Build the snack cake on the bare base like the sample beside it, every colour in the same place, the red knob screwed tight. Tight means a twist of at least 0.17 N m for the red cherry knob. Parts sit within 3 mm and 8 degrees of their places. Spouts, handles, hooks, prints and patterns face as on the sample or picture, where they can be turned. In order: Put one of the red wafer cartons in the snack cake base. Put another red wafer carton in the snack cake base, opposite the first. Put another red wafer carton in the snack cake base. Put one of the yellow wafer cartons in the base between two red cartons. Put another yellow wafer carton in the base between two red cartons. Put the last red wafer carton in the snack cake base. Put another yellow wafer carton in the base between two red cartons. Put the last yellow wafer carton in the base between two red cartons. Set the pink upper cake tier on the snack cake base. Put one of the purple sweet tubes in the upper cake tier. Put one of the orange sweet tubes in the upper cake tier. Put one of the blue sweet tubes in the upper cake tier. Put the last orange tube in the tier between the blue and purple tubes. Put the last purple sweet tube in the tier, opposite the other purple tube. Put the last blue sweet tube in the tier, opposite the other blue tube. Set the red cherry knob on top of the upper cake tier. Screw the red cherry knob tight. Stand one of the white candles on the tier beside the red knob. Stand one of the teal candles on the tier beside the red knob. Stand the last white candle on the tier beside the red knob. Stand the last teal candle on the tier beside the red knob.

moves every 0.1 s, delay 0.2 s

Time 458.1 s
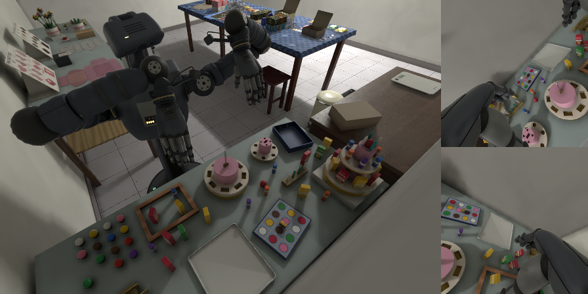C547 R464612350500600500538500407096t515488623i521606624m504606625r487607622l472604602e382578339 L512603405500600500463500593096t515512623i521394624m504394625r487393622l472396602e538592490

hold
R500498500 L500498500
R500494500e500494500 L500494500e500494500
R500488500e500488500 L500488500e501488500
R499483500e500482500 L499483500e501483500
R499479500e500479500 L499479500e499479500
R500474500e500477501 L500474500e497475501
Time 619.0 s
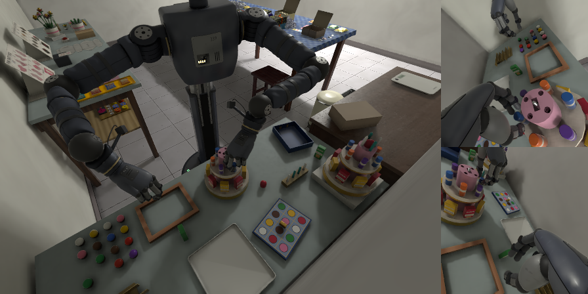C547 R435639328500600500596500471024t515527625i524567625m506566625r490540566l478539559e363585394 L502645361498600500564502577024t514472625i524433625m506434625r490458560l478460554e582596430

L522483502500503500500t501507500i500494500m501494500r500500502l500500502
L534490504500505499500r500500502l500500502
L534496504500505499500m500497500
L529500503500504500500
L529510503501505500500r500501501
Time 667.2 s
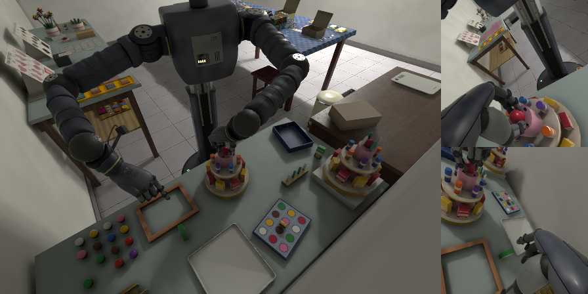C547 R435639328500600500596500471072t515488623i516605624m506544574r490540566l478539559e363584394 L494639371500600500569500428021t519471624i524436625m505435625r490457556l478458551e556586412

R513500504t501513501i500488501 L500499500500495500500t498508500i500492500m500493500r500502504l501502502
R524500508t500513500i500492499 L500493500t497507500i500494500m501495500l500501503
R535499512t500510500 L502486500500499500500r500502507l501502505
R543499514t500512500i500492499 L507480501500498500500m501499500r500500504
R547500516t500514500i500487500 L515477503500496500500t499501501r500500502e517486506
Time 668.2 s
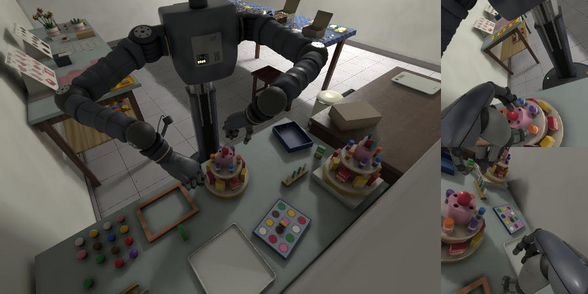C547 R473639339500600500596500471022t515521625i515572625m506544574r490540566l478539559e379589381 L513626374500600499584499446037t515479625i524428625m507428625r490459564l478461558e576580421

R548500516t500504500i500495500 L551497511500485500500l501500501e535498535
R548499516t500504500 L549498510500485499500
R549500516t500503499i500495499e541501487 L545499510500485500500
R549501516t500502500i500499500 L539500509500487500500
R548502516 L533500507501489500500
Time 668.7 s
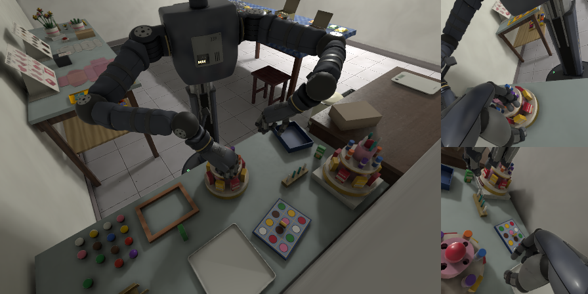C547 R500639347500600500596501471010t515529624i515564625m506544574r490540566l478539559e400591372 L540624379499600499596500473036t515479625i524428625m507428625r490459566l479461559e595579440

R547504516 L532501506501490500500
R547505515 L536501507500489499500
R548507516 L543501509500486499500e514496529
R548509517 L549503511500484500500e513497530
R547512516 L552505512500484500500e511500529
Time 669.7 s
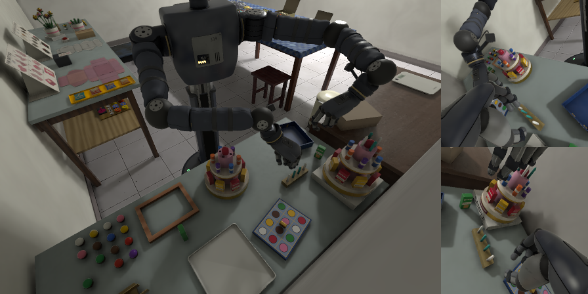C547 R552653362499600501596501471009t515530625i515564625m506544574r490540566l478539559e449599375 L590630388499600500597501525036t515479625i524428625m507428625r490459566l479461559e608579468

R507528502e509513510 L519522505500494499500
R502518500 L507515501500496499500
R499509500 L501508499
hold
hold
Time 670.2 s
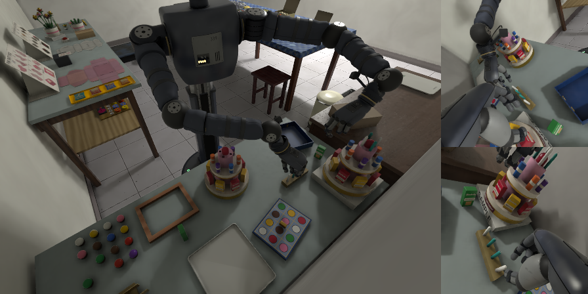C547 R557665364500600500596500471009t515530625i515564625m506544574r490540566l478539559e455605380 L600639389500600500594500535036t515479625i524428625m507428625r490459566l479461559e609582471

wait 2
L499500500
R499501499
R499504499
R500508500
R500511500
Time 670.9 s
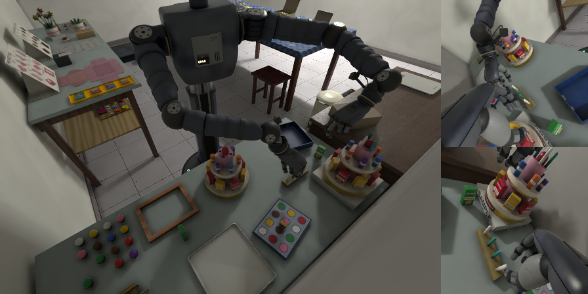C547 R557666363500600500596500471009t515530625i515564625m506544574r490540566l478539559e455605380 L599640389500600500594500535036t515479625i524428625m507428625r490459566l479461559e609582471

R500512500t500505500i500495500
R500510500
R499507500t500505500i501494500
R499504500t500505500i501494500
Rt500505500i501495500
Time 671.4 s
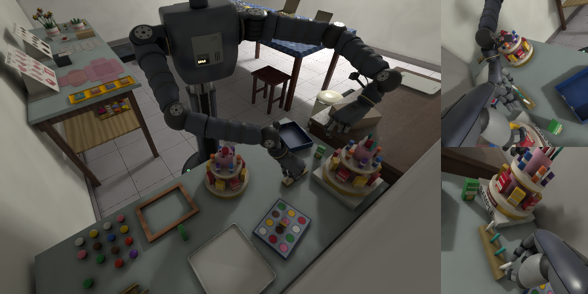C547 R557672364500600500596500471002t515534625i516559626m506544574r490540566l478539559e456608382 L599640389500600500594500535036t515479625i524428625m507428625r490459566l479461559e609582471

Rt500505500i501494500
Rt500504498i500495498m500500499r500500499
Rt500504498m500500497r500500498l501500498
Rr500500497
R500500500m500500497r500500497l501500497
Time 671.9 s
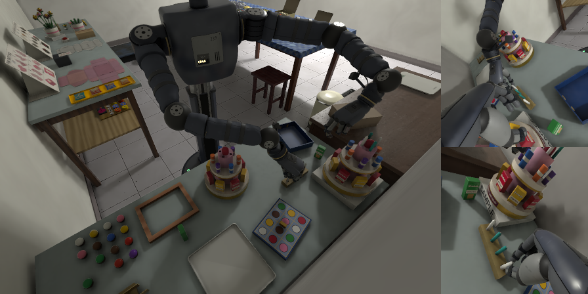C547 R557672363500600500596500471000t515536625i516556626m506544573r490540565l479539559e456608382 L599640389500600500594500535036t515479625i524428625m507428625r490459566l479461559e609582471

Rm500500497
hold
Rt501504499i501496499m500500498r500501498l500501498
R500496500
R500490500
R500480500500499500500
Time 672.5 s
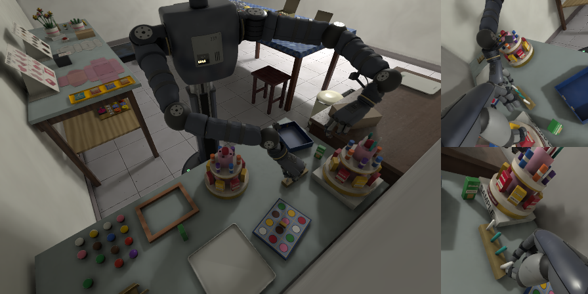C547 R557672363500600500596500471000t515537624i516556626m506544569r490540561l479540555e456608382 L599640389500600500594500535036t515479625i524428625m507428625r490459566l479461559e609582471

R499469501499497500500
R498459500499494500500e493479488
R496452501498490500500e492474486
R493448501498487499500e490475486
R490448502498485499500e487476487
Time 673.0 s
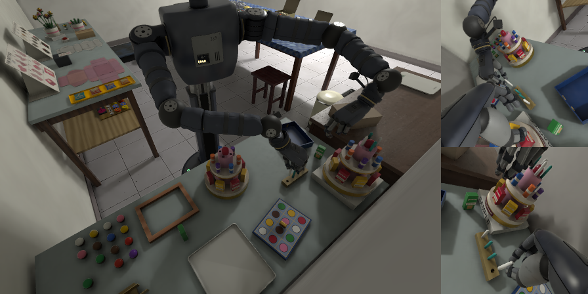C547 R556653364500600498598499480000t515537624i516556626m506544568r490541561l479540555e453599376 L599640389500600500594500535036t515479625i524428625m507428625r490459566l479461559e609582471

R485450502497484499500
R480452502497483499500
R474456503498482499500
R468461504498482499500
R463468504498482498500
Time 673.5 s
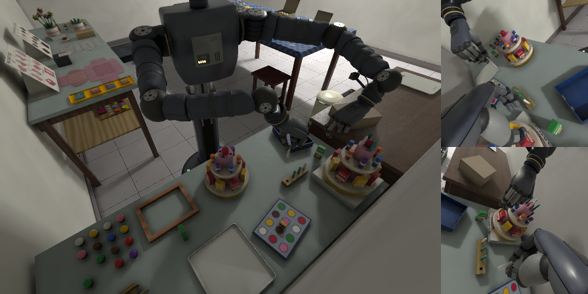C547 R547626365504600493599497511000t515537624i516556626m506544568r490541561l479540555e442587370 L599640389500600500594500535036t515479625i524428625m507428625r490459566l479461559e609582471

R457477504498482498500
R457485504498484498500e462497495
R462492504499486499500e466501498
R466498503499488499500e471505500
R468501503500490499500
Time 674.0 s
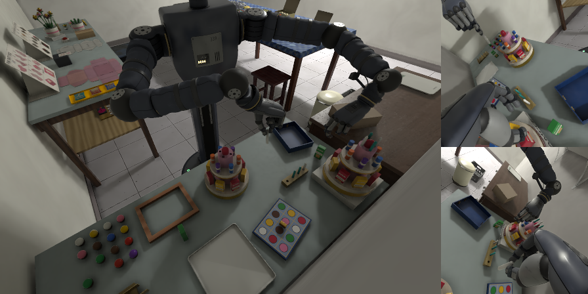C547 R525614368511599490591494542000t515537624i516556626m506544568r490541561l479540555e423585367 L599639389500600500594500535036t515479625i524428625m507428625r490459566l479461559e609582471

R464502504500489499500
R457502505499486498500
R450504505499485498500
R448506505499486498500
R454511504499488498500e459505513
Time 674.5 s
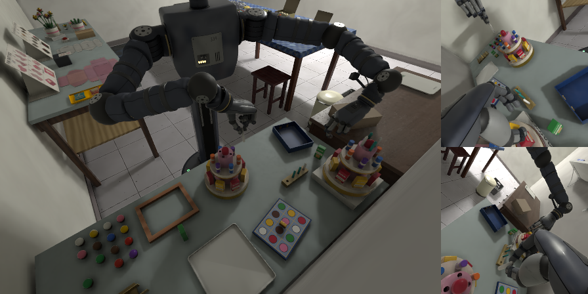C547 R503615371517598491578492563000t515537624i516556626m506544568r490541561l479540555e404590370 L599640389500600500594500535036t515479625i524428625m507428625r490459566l479461559e609582471

R464516504500491499500
R477518503501494500500
R491517501
R499512500
hold
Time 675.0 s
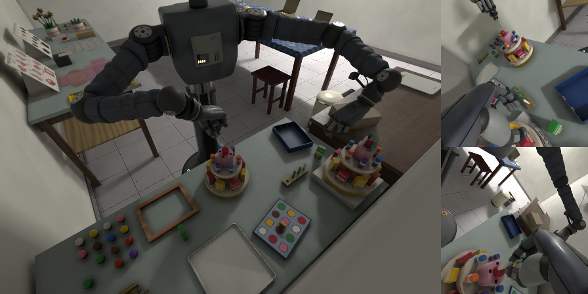C547 R487622373521598493567491573000t515537624i516556626m506544568r490541561l479540555e389593377 L599639389500600500594500535036t515479625i524428625m507428625r490459566l479461559e609582471

hold
hold
R501505499500500501500
R502510498
R501510499500500501500
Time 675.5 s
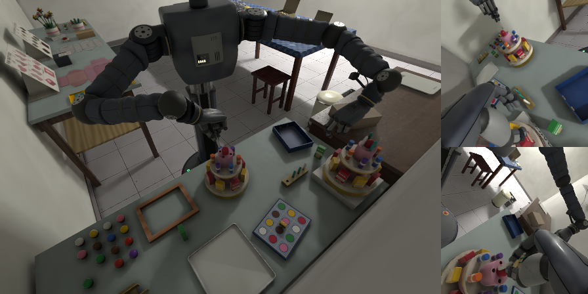C547 R487625373520598493567492573000t515537624i516556626m506544568r490541561l479540555e390594377 L599639389500600500594500535036t515479625i524428625m507428625r490459566l479461559e609582471

R500508500
R500506500
R499504500
hold
R499501501501500502500
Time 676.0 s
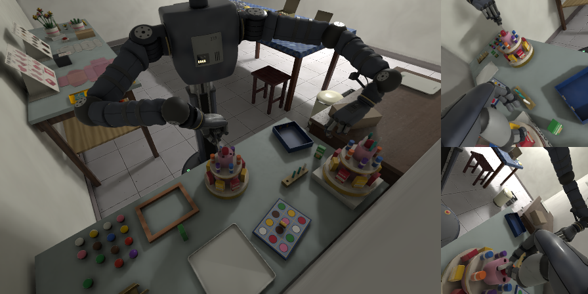C547 R487629373519598493567492573000t515537624i516556626m506544568r490541561l479540555e390596377 L599639389500600500594500535036t515479625i524428625m507428625r490459566l479461559e609582471

R502501500502500506500
R505501498503500510500
R508503497504500512500
R509504497504500512500
R505502498502500507500
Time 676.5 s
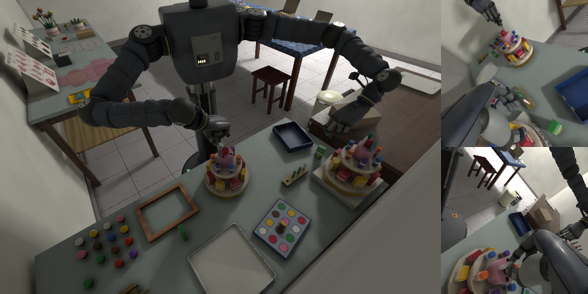C547 R488630372508600497568496573000t515537624i516556626m506544568r490541561l479540555e394595375 L599639389500600500594500535036t515479625i524428625m507428625r490459566l479461559e609582471

R501500500
R499500501500500500500
hold
R500500500
Li500499501
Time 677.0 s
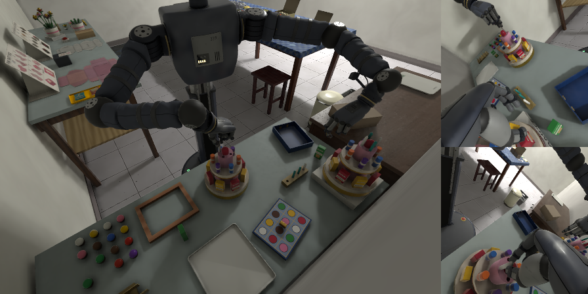C547 R490631372500600500568500573000t515537624i516556626m506544568r490541561l479540555e401594372 L599639389500600500594500535036t515479625i524428625m507428625r490459566l479461559e609582471

Lt500504501i499494502m499504498
Lt499514501i496484502m499517488
Lt499525500i494476500m499528468
Lt500528498i493475498m500523458
Lt500520497i494483496m501511464
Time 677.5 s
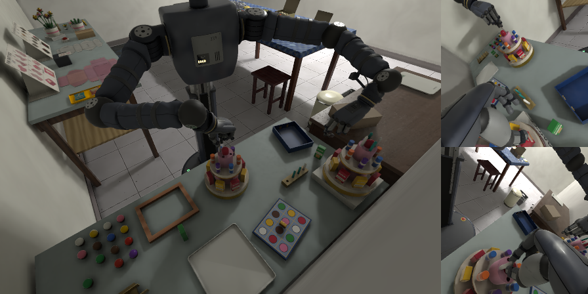C547 R490631372500600500568500573000t515537624i516556626m506544568r490541561l479540555e401594372 L599639389500600500594500535048t515492626i521412627m505446611r490459566l479461559e609582471

Lm501502484
Lm500501494
Lm500500497
Li500499500
L500499500t500492501i500509502
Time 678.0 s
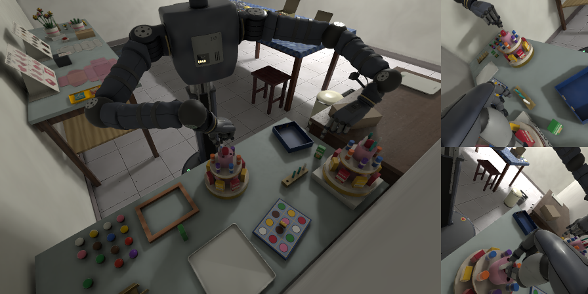C547 R490631372500600500568500573000t515537624i516556626m506544568r490541561l479540555e401594372 L599640389500600500594500535071t515512623i515395623m506457576r490459566l479461559e609582471

R500502500 L498495499500498500500t500484501i500519502
R501504500 L494491496500495500500t500485501
R501505500 L484489491500491500500t500488500i500512500
R500504500t500503499i500497499 L476490486500486500500t500487500i500512500
R499503500t500501500i500499500 L474494485500484500500t500486500i500512500
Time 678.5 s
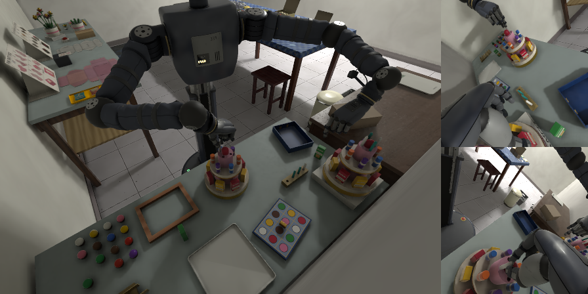C547 R490632372500600500568500573000t515537624i516556626m506544568r490541561l479540555e402595372 L596636387500600500591500542046t515496624i515414625m506457574r490459566l479461559e609581471

Rt500499500i500501500 L475497485500484500500t500488500i500512500
R500501500t500498500i500502500 L477500486500485500500t500490500i500512500
Rt500496500i500503500 L480502488499485501500t500491500i500511500
R500499500t500495500i499505500 L481506489499484500500t500491500i500506500
R500497500t500497500m500500502r500500502l500500502 L481510489500483500500t501500500
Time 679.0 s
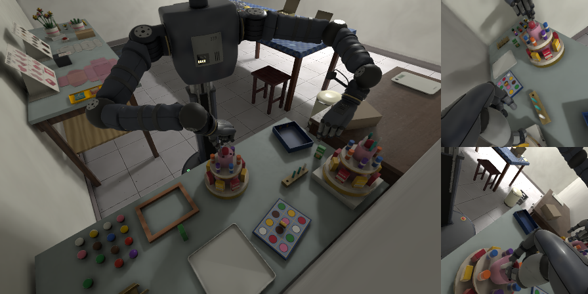C547 R490633372500600500568500573002t515534625i516558626m506544568r490541561l479540555e401595373 L582635380500600500574500567019t514478624i515432626m506457574r490459566l479461559e609580472

R500493500r500500504 L481515489500482500500t501493498i501510497m500500499r500500499l500500499
R500488500m500500502r500500504 L484519491500482500500t500497500i500502500m500499500r500501500l500500501
R500477500m500500502l500500502e501486496 L487523493500482500500t501493499i501506499l500501500
R499466501m500500502r500500502 L490526495500482500500t501484495i502514495m500500498r500500498l500500498
R496459504m500500502 L493528496499482500500t500499500i500501500m500500501r499500500l500500499
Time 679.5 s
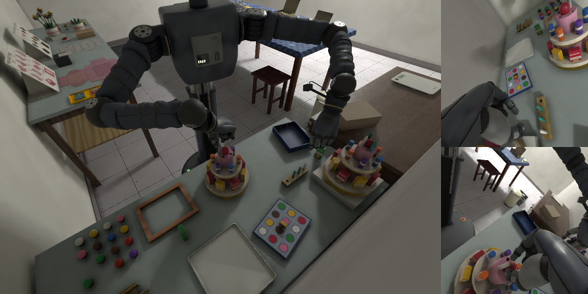C547 R490627372500600500568500573007t515531625i515562626m506544571r490541565l479540557e402592372 L573644374500600500547499588008t515471624i516438625m506456574r490460566l479461560e608581469

R493455508m500500502l500499501 L495529497499483500500t499504502i499493502r500500501l500500501e498507495
R486456513 L496531499500484500500t499508503r500500502
R480462519m500500502 L497530499500486500500l500500501
R474472526m500500501l501499501 L499524499500490500500
R469483531 L500516500500494500500
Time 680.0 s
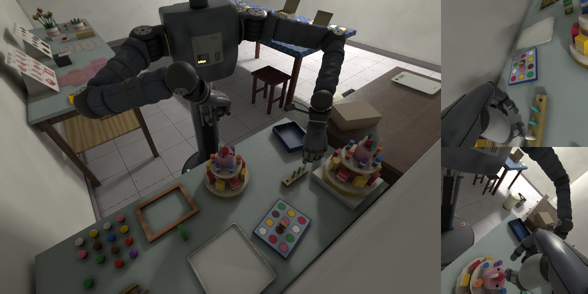C547 R484604378500600500568500573007t515531625i515562626m506544574r490540566l478539559e398582371 L570661373500600500518500598008t515470624i515437625m506456575r490460566l479461560e607587466

R466492533e466493513 L500508501
R465498533 L500502500
R468500531
R473500527
R481500519
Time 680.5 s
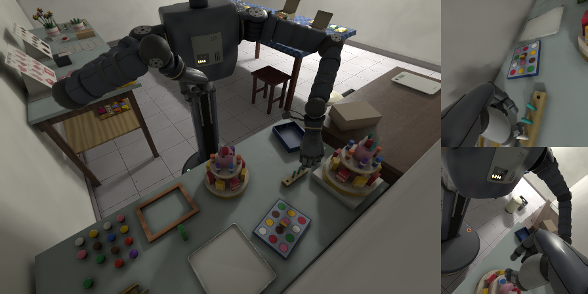C547 R467599396500600500568500573007t515531625i515562626m506544574r491540566l479539560e380579379 L570665373500600500513500599009t515470624i515437625m506456575r490460566l479461560e606590465

R489500511
R496501505
R499500501500500500500
R500500499
hold
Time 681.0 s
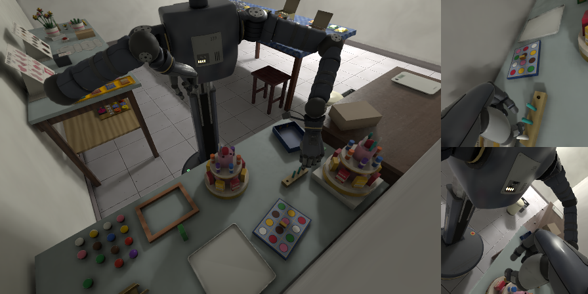C547 R461599402500600500568500573007t515531625i515562626m506544574r491540566l479539560e374579383 L570665373500600500513500599009t515470624i515437625m506456575r490460566l479461560e606590465

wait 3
L499499501
hold
hold
L500500500
hold
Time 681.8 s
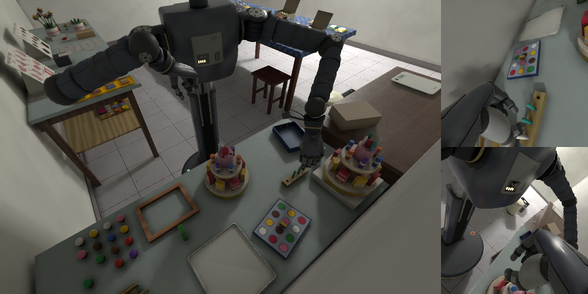C547 R461599402500600500568500573007t515531625i515562626m506544574r491540566l479539560e374579383 L570665373500600500513500599009t515470624i515437625m506456575r490460566l479461560e606590466

L500502500
L500505499
L500509499500499500500
L500512500
L500512500t500495500i500505500
L500510500
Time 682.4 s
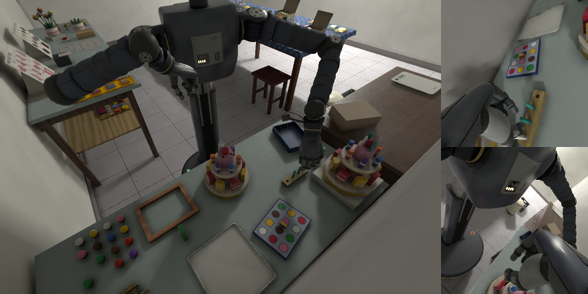C547 R461599402500600500568500573007t515531625i515562626m506544574r491540566l479539560e374579383 L570669373500600500512500599009t515470624i515437625m506456575r490460566l479461560e605592465

L500507501t500495500i500505500
L500504500t500495500i501505500
Lt500496500i501505500
L500500500
Lt500496498i500505498m500500498r500500499l500500499
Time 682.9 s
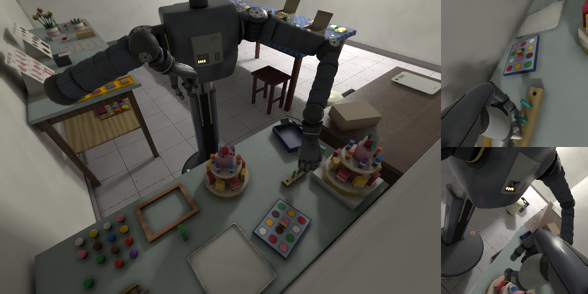C547 R461599402500600500568500573007t515531625i515562626m506544574r491540566l479539560e374579383 L570672373500600500512500599000t515464625i516443626m506456575r490460566l479461560e605594464

Lm500500497r500500497l500500498
Lt501493498i501506498m500500497l501500497
Lm500500497r500500497
Lt501494499m500500497r500499498l501499498
hold
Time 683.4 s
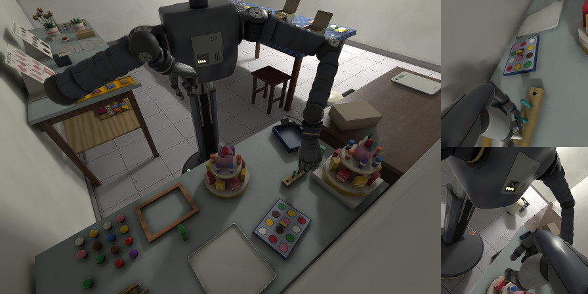C547 R461599402500600500568500573007t515531625i515562626m506544574r491540566l479539560e374579383 L570672373500600500512500599000t515463624i516444626m506456572r490460564l479461557e605594464

hold
L500494500
L500485500500501500500m500500499r500500499l500500499
L500473500500503500500
L499463500500506501500e506478504
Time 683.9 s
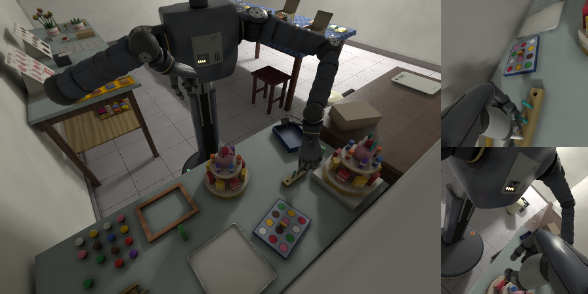C547 R461599402500600500568500573007t515531625i515562626m506544574r491540566l479539560e374579383 L570669373500600500513500599000t515463625i516444626m506456569r490459562l479460556e605592465

L497454500500512502500
L496450499501516502500
L492451498502517502500
L489454498502518502500
L486458497501518503500
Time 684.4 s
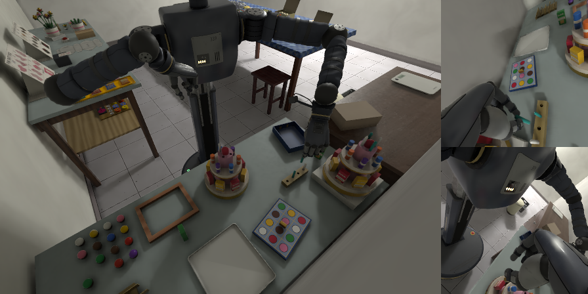C547 R461599402500600500568500573007t515531625i515562626m506544574r491540566l479539560e374579383 L568645373498600502535499594000t515463625i516444626m506456569r490459561l479460555e608580467

L483461497501518503500
L479465496502519502500
L475469496502519502500e494489479
L472473495502518502500t502494498
L469477494502518501500
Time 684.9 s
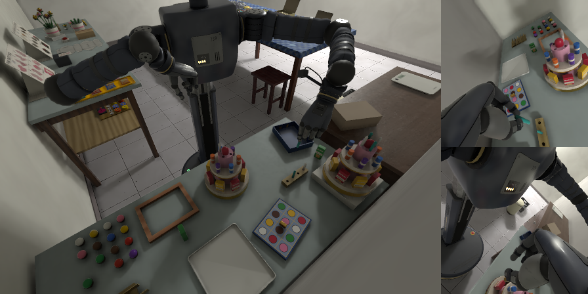C547 R461599402500600500568500573007t515531625i515562626m506544574r491540566l479539560e374579383 L559625371495600505563499578000t515463625i516444626m506456569r490459561l479460555e606576461

L467482494502518501500
L465486494503518502500
L465491494503517502500
L465495494502516501500
L468498495502515501500e482498473
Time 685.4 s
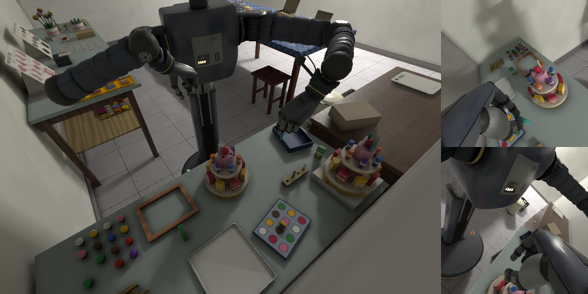C547 R461599402500600500568500573007t515531625i515562626m506544574r491540566l479539560e374579383 L539614369495599512588499548000t515463624i516444626m506456569r490459561l479460555e597573443

L470499495502514500500
L468500495501514500500
L464501495502515501500
L460501493502517501500
L455503492502518500500e462500468
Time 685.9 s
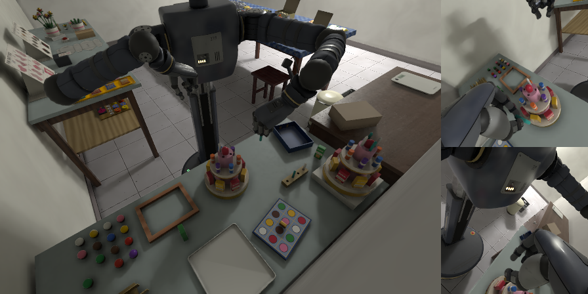C547 R461599402500600500568500573007t515531625i515562626m506544574r491540566l479539560e374579383 L522614367498599516597498524000t515463624i516444626m506456569r490459561l479460555e588573431

L452506493502517499500e457499468
L451508493502517499500e452502470
L459513494502514500500e456506476
L470517496501510500500
L484517498500506500500
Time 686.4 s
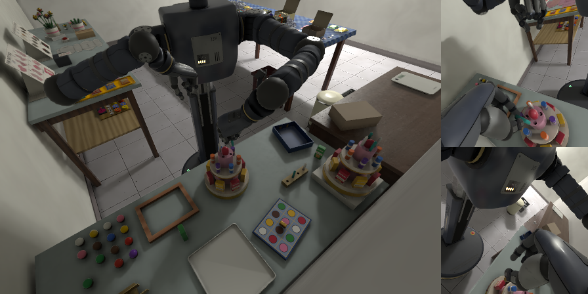C547 R461599402500600500568500573007t515531625i515562626m506544574r491540566l479539560e374579383 L495618364505598520599497489000t515463624i516444626m506456569r490459561l479460555e560575412

L496514499500502500500
L501508500
hold
L500500500
hold
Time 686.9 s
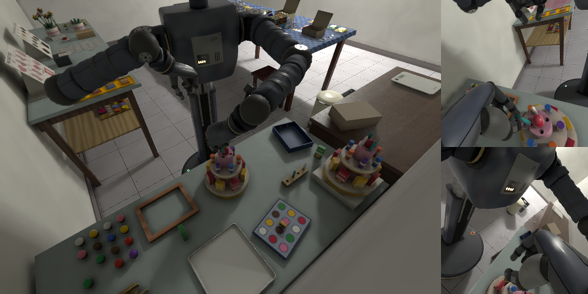C547 R461599402500600500568500573007t515531625i515562626m506544574r491540566l479539560e374579383 L491624363506598521599497483000t515463624i516444626m506456569r490459561l479460555e555578411

L500501500
L500504500500500501500
L500509500501500502500
L500510500
L499508501
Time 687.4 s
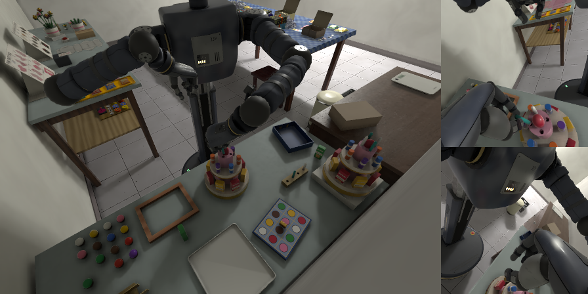C547 R461599402500600500568500573007t515531625i515562626m506544574r491540566l479539560e374579383 L491626363505598521599498483000t515463624i516444626m506456569r490459561l479460555e555579411

L500505500
L500503500
L500502500
L500502499498500501500
L501501501494500502500
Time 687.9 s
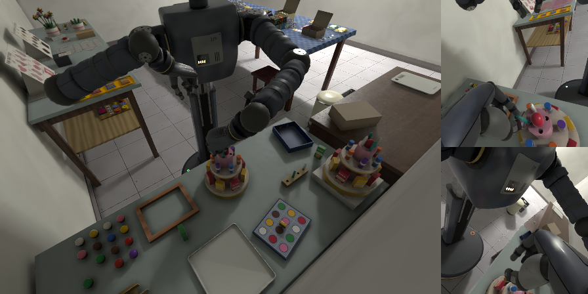C547 R461599402500600500568500573007t515531625i515562626m506544574r491540566l479539560e374579383 L491629363505598522599499483000t515463624i516444626m506456569r490459561l479460555e555582411

L502501506490500503500
L503503509488500504500e529502514
L504504509488500505500
L502502506493500503500
L500500502498500501500
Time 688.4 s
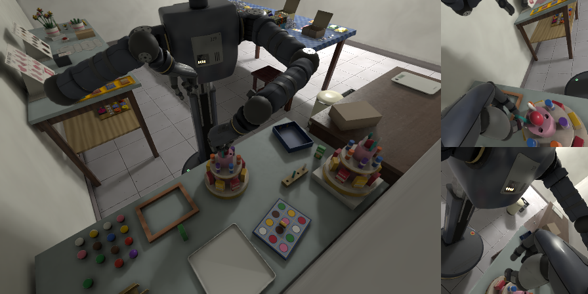C547 R461599402500600500568500573007t515531625i515562626m506544574r491540566l479539560e374579383 L492631365498600504599503483000t515463624i516444626m506456569r490459561l479460555e566583416

hold
hold
R499495498500501500500 L500502500
R497490495500502500500 L501504501
R491489484500504500500 L501505501
